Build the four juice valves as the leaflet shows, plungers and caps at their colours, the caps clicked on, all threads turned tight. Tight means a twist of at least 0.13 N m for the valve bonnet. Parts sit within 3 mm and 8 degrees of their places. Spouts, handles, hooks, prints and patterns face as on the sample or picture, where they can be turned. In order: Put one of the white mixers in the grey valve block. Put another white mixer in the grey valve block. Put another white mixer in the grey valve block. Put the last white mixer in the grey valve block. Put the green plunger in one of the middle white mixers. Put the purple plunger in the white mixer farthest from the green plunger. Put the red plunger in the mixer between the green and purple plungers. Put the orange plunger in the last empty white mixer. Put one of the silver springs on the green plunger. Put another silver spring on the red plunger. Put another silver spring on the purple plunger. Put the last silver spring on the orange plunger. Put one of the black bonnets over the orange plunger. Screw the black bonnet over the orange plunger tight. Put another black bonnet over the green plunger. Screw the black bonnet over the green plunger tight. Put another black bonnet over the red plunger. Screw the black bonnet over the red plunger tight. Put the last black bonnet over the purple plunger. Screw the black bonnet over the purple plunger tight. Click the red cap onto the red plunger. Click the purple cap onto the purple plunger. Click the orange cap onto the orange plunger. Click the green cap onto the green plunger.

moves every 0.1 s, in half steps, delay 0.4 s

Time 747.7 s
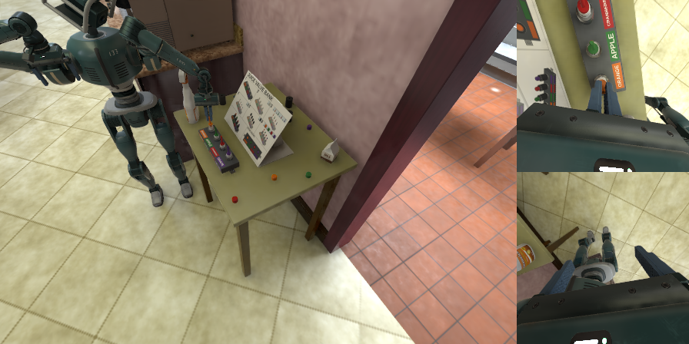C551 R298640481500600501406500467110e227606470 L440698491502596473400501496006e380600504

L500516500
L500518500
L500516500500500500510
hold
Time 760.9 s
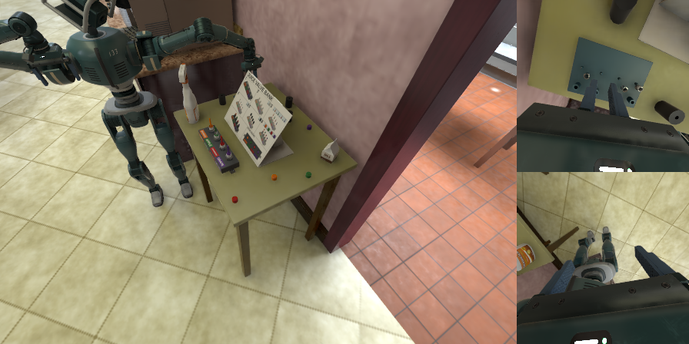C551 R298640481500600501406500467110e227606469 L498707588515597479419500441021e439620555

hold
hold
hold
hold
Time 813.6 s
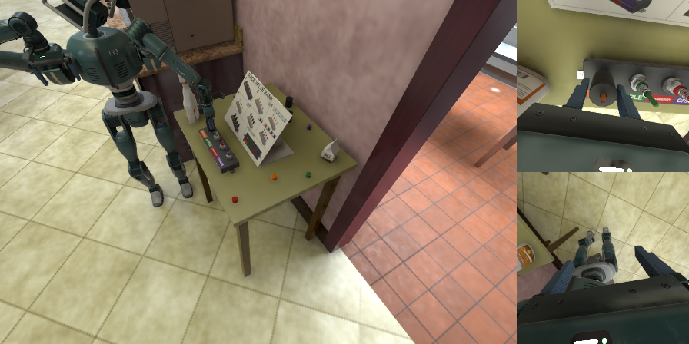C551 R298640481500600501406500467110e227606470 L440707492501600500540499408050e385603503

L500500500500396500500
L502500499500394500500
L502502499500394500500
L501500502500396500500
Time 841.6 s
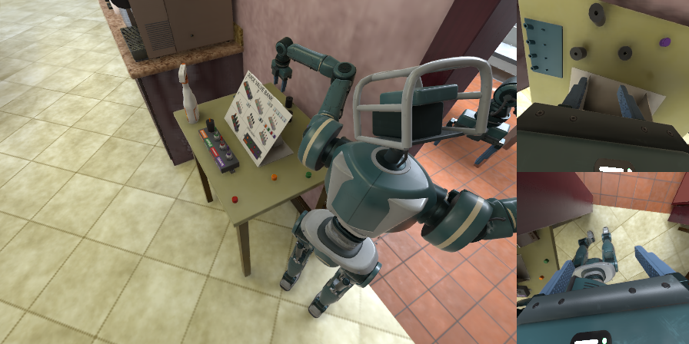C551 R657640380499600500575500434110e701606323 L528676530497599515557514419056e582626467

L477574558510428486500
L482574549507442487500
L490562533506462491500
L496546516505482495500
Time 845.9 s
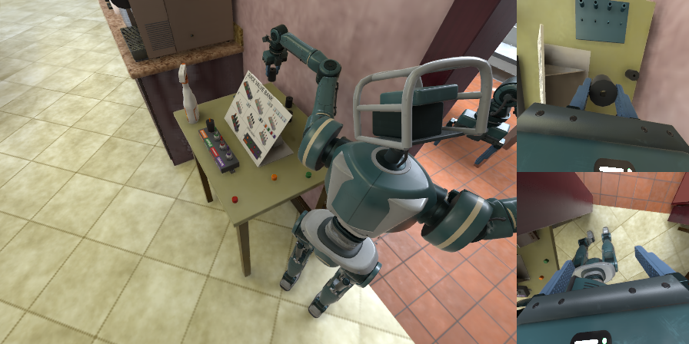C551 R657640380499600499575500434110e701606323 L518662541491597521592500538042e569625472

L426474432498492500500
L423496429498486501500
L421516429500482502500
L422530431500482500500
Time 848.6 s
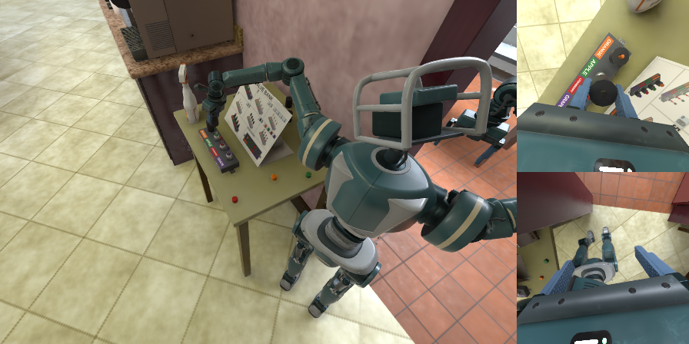C551 R657640380499600500575500434110e701606323 L448685478480597514559500581042e534624472

L500552502
L502546500
L500536500
L500524500
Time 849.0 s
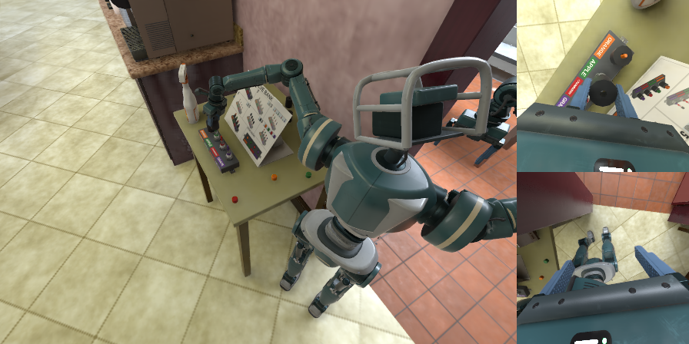C551 R657640380499600500575500434110e701606323 L448692478480597514559500581042e533625472

L500512500
hold
hold
hold
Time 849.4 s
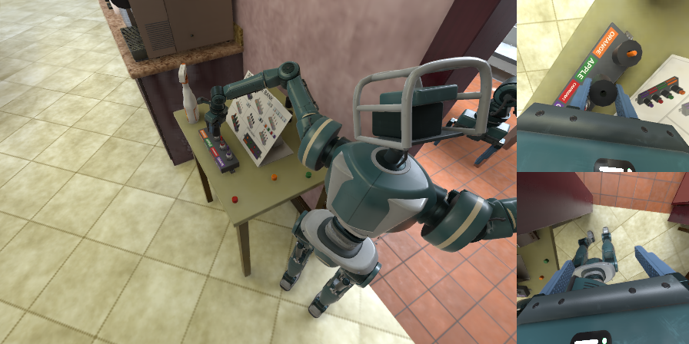C551 R657640380499600500575500434110e701606323 L448702478480597515559500581042e531628472

L500508500
L500516500
L500518500
L500516500
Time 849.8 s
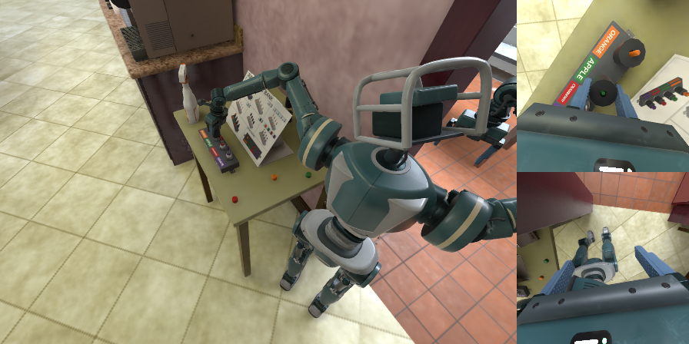C551 R657640380499600500575500434110e701606323 L448704478480597515559500581042e531628472

hold
L500504500498500500500
hold
hold
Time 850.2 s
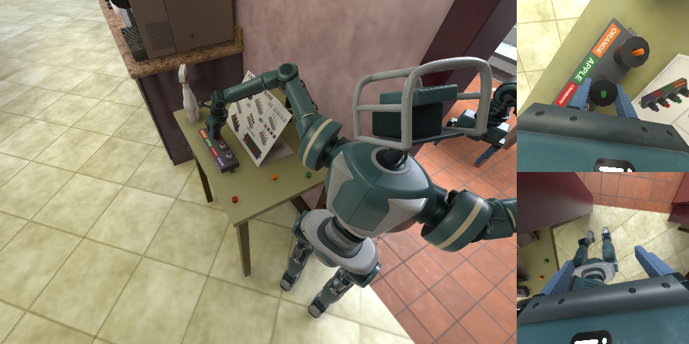C551 R657640380499600500575500434110e701606323 L448707478480597515559500581042e530629472

L500504500498500500510
L502504500498500500508
L500502500
L500500500500500500500
hold
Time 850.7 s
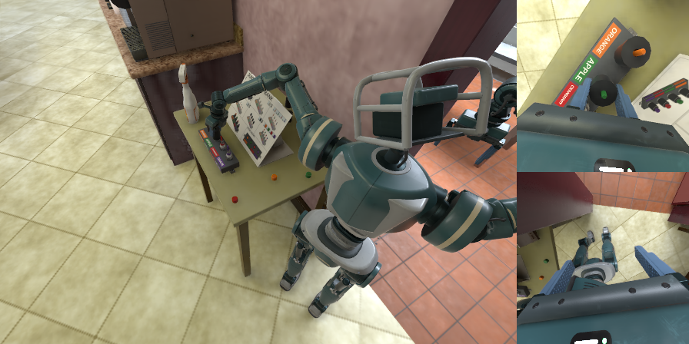C551 R657640380499600500575500434110e701606323 L448707478481597514559500581048e530630472

hold
L502500499493500488500
L504498499485500478500
L503498497482500473500
L503498497483500475500
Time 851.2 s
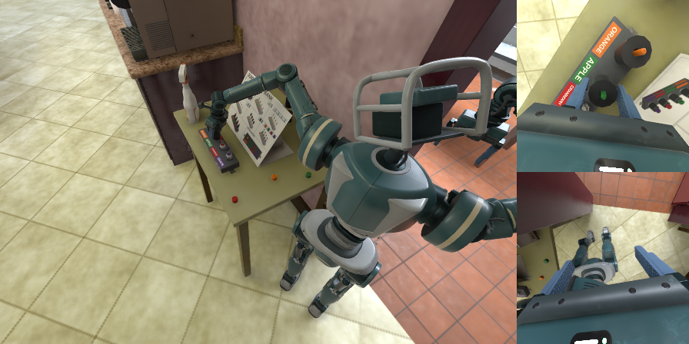C551 R657640380499600500575500434110e701606323 L448708479481597514559500581050e530630472

L501498496489500485500
hold
hold
hold
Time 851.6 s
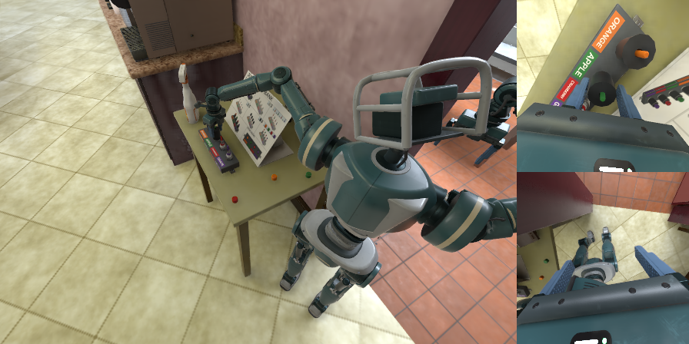C551 R657640381499600500575500434110e701606323 L449707478499600502559500581050e522633471

L500500502502490500500
L500500502500480500500
L500500500500478500500
L500500500500484500489
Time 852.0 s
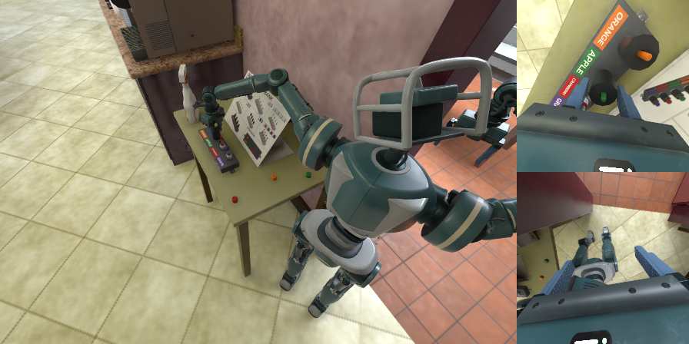C551 R657640380499600500575500434110e701606323 L449707477501600500559500581050e521634470

L500500500500514500500
L500500500500550500500
L500500500500580500500
L502500500500600500500
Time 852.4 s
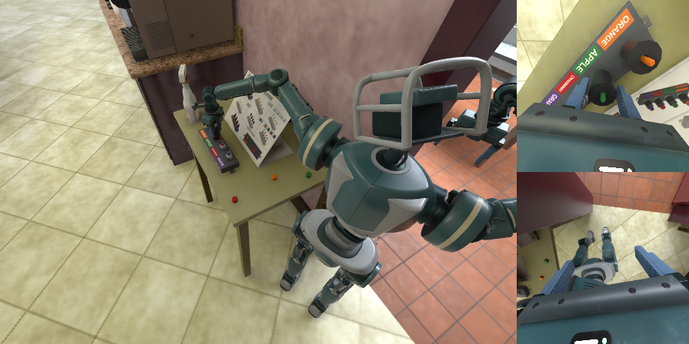C551 R657640380499600500575500434110e701606323 L449707478501600500548499588050e521634470

L502500500500608500495
L502502500500608500500
L502502500500608500500
L502502500500608500500
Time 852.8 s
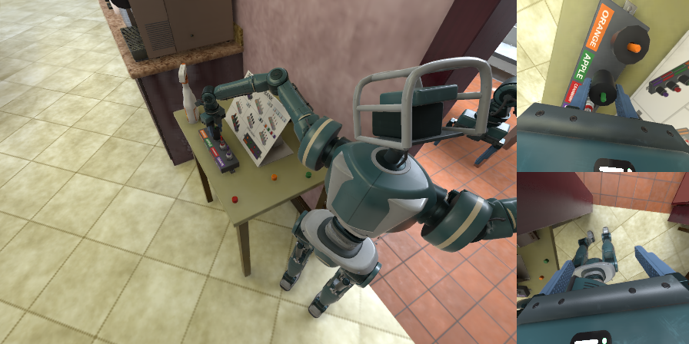C551 R657640380499600500575500434110e701606323 L449707478501600500586499550042e521632470

L502502500500608500500
L502502500500610500500
L502502500500610498500
L502502500500608498500
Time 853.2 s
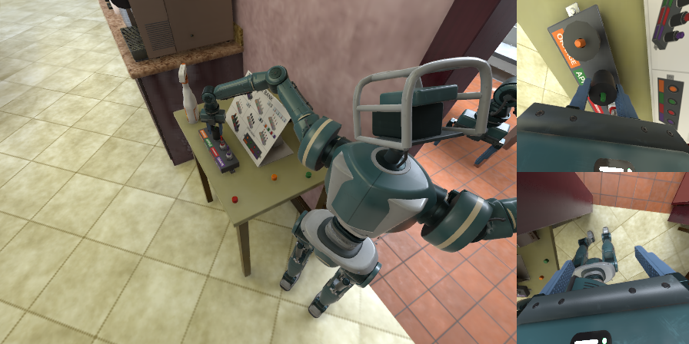C551 R657640380500600500575500434110e701606323 L449707478500600500598500481042e520631469

L502502500500608500500
L504502501500608498500
L504502501500608498500
L504502501500610498500
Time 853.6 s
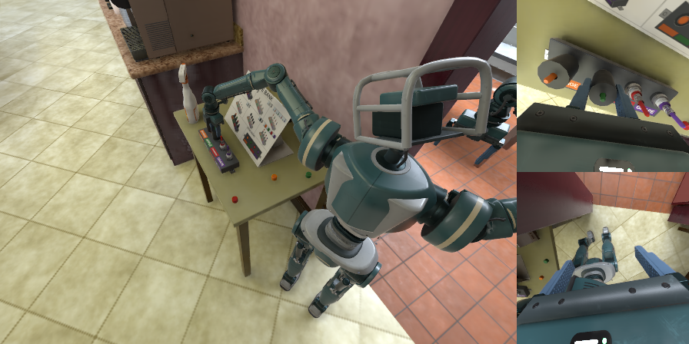C551 R657640380499600500575500434110e701606323 L449707478500600500543500410042e518627467

L504502501500610498500e487480486
L504502501500608498500
L504504501500608498500
L504504501500608498500
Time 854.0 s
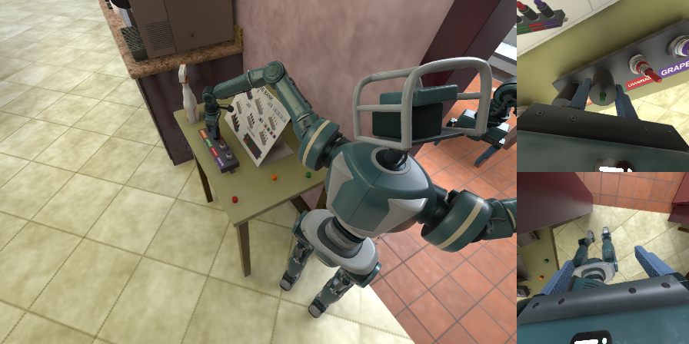C551 R657640380500600500575500434110e701606323 L449707477500600500473500404042e517624466

L504504501500608498500
L505504503500610498500
L505504503500610498500
L505504503500608498500
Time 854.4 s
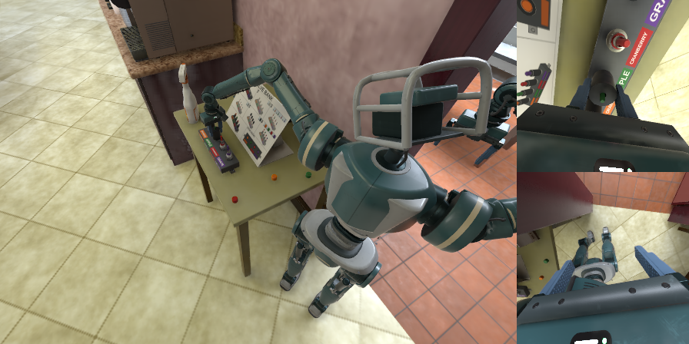C551 R657640380499600500575500434110e701606323 L449707477500600500407500464042e514620463

L505504503500608498500
L505504503500608498500e492492490
L505504503500608498500
L505504503500606498500
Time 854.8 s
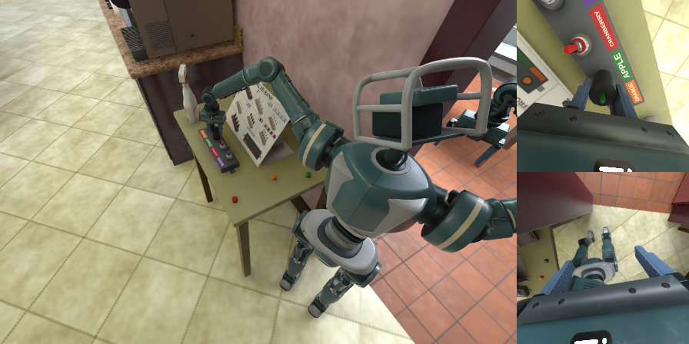C551 R657640380500600500575500434110e701606323 L448707477500600500406500535042e512617460

L507504504500592498500
L507504504500570498500
L507504504500538498500
L507504504500512498500
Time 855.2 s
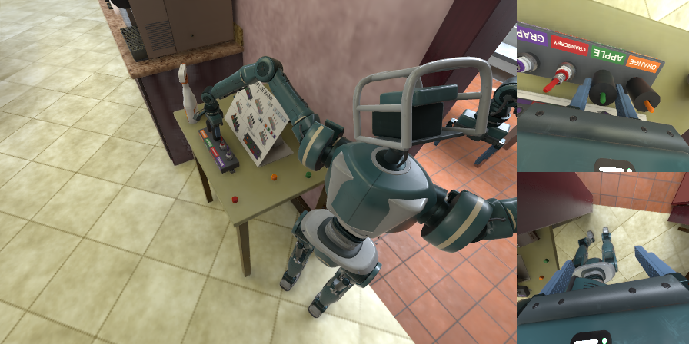C551 R657640380499600500575500434110e701606323 L448707477500600500462500592042e510614457

hold
hold
L507504504500472498510
L505504503500442498508
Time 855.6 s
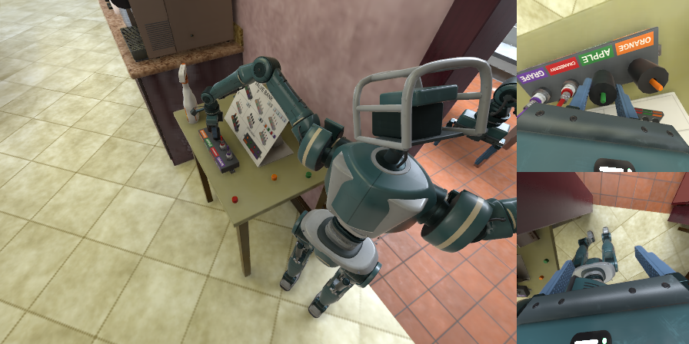C551 R657640380500600500575500434110e701606323 L448707477500600500504500600042e507612454

L500502500498416500500
L499500498498400500500
L499500498500394500500
L500500500500394500500
